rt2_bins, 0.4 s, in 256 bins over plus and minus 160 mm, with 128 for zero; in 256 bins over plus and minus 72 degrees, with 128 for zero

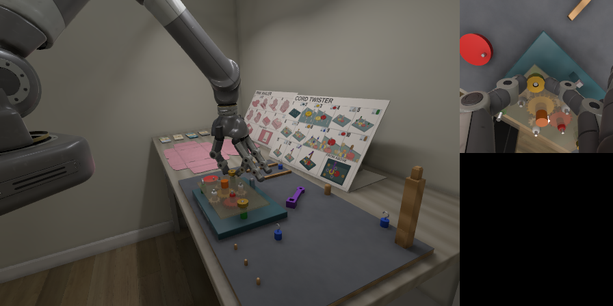R 517 -169 88, 0 0 -100, 6 -100 0, 22, tips 0 -25 176, 30 108 170, 0 21 177, -30 108 170. Base. Camera -63 -547 374, 79 52 -32, 53 -85 -8

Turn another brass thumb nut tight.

0 128 128 129 128 128 94 215 128 121 130 128 128 128 128 139 132 128 128 128 128 128 128
